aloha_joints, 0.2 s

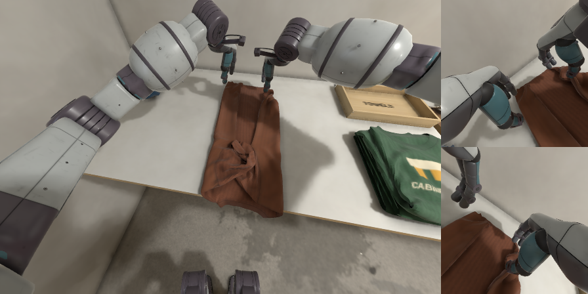R joints 117 46 -88 95 51 -68 64, 880 -211 85, 3 -1 -100, 99 -13 3, 52, tips 21 22 153, 30 94 154, 6 94 155. L joints 99 21 -57 88 44 -80 35, 883 -30 126, 3 -2 -100, -95 32 -3, 52, tips 21 -22 153, 30 -94 154, 6 -94 154. Torso joints 355. Base. Head 0 55. Camera 231 0 494, 57 0 -82, 0 -100 0
[1.735, 0.370, -0.999, 1.536, 0.761, -1.389, 0.612, 0.44, 0.021, -0.022, 0.153, 0.030, -0.094, 0.154, 0.006, -0.094, 0.154, 2.039, 0.799, -1.543, 1.666, 0.898, -1.194, 1.124, 0.44, 0.021, 0.022, 0.153, 0.030, 0.094, 0.154, 0.006, 0.094, 0.155, 0.355, 0.000, 0.000, 0.000, 0.001, 0.959]

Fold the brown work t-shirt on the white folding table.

[1.735, 0.370, -0.998, 1.536, 0.761, -1.389, 0.612, 0.43, 0.021, -0.022, 0.153, 0.030, -0.094, 0.154, 0.006, -0.094, 0.154, 2.018, 0.795, -1.546, 1.663, 0.873, -1.192, 1.149, 0.44, 0.021, 0.022, 0.153, 0.030, 0.094, 0.154, 0.006, 0.095, 0.155, 0.355, 0.000, 0.000, 0.000, 0.001, 0.959]
